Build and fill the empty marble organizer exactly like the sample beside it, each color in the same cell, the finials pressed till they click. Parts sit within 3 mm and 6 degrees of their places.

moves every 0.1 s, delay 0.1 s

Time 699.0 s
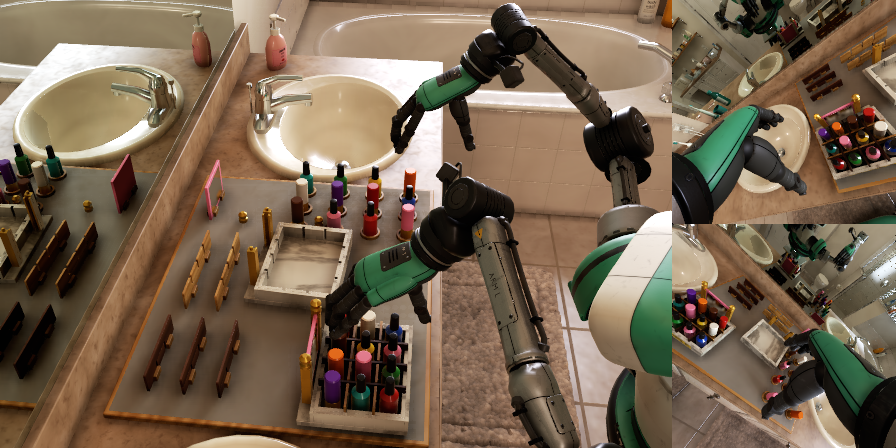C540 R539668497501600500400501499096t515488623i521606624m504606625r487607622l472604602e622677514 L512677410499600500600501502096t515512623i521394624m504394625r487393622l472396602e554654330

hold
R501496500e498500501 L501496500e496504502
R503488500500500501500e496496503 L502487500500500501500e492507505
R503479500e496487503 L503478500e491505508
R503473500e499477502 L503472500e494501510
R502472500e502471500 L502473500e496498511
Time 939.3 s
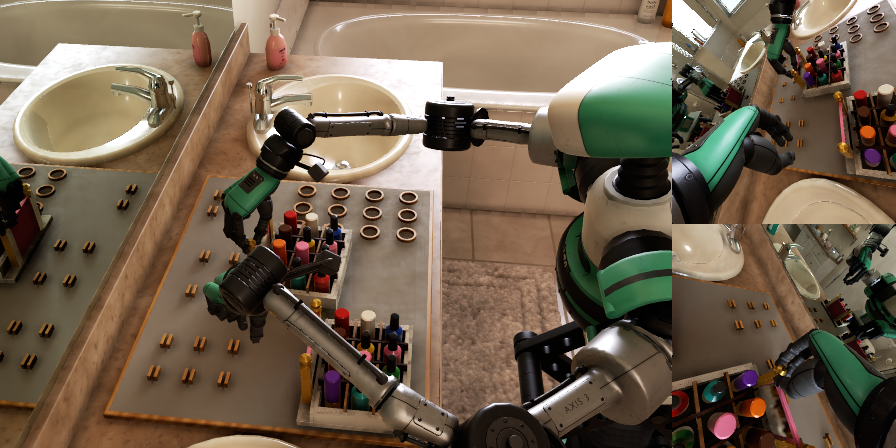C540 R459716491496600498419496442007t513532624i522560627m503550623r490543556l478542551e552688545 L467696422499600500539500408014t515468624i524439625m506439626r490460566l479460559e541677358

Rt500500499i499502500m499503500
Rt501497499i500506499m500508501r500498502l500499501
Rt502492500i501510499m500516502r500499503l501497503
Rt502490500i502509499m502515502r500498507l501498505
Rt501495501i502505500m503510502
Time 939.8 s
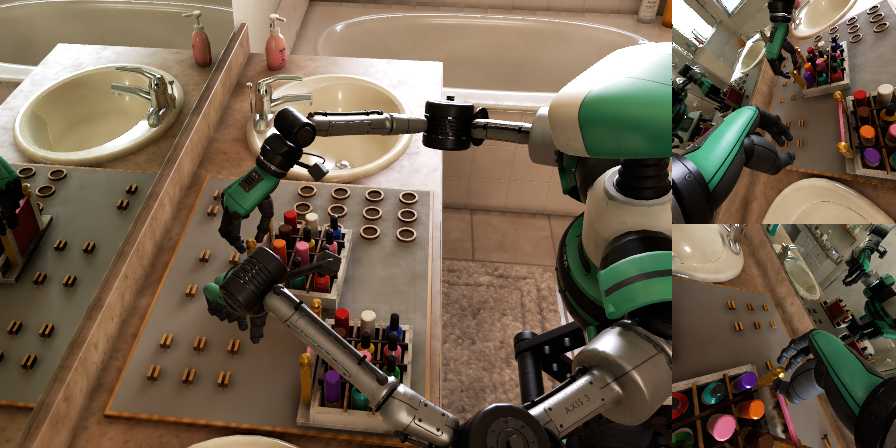C540 R459715491496600498419495442025t514525624i522568626m502563624r490542559l479539553e552688545 L467696421499600500539501408014t515468624i524439625m506439626r490460566l479460559e541677358

Rt501499501m504504501r500500504l500500502
Rt500502500m503502500r500500502l500500502
R500499500r500500502
R500491500t500501500l500500502
R500482500r500499501l500500502
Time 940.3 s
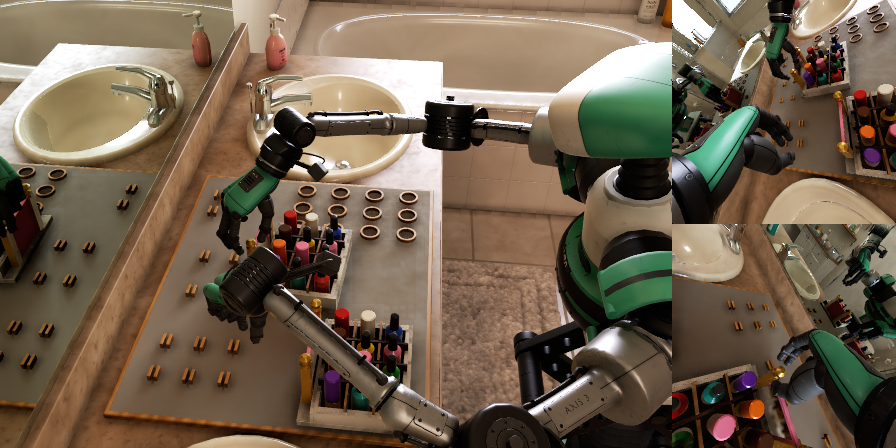C540 R459715491496600498419496442032t515523624i523571626m506570625r490541565l479539558e552688545 L467696422499600500539501408014t515468624i524439625m506439626r490460566l479460559e541677358

R501473500r500499501
R501467500
R501461499e494478495
R500460499
R500473500
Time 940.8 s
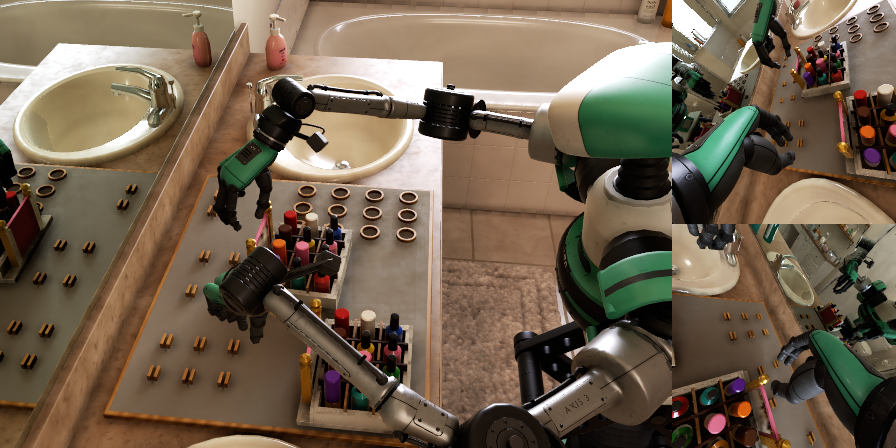C540 R459699491496600498419495442032t515523624i523571626m506570625r490540566l478539560e550681544 L467696422499600500539500408014t515468624i524439625m506439626r490460566l479460559e541677358

hold
hold
hold
hold
hold
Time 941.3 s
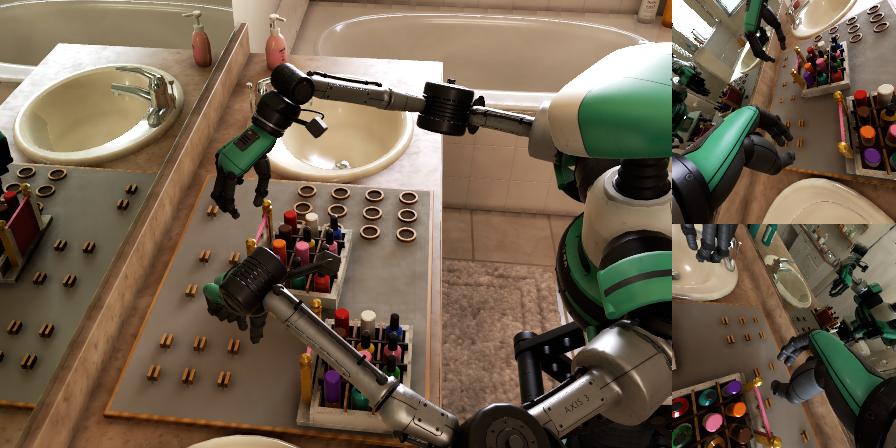C540 R459694491496600498419495442032t515523624i523571626m506570625r490540566l478539560e549677543 L467696422499600500539500408014t515468624i524439625m506439626r490460566l479460559e541677358

hold
hold
hold
hold
hold
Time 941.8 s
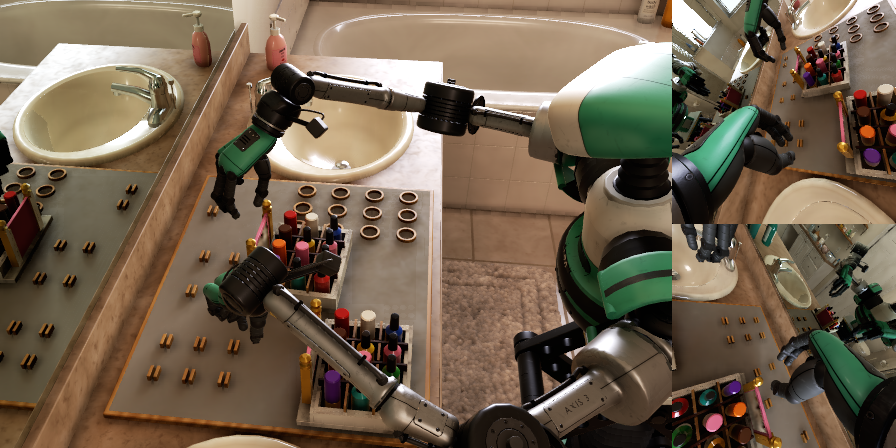C540 R459694491496600498419495442032t515523624i523571626m506570625r490540566l478539560e549677543 L467696422499600500539501408014t515468624i524439625m506439626r490460566l479460559e541677358

done
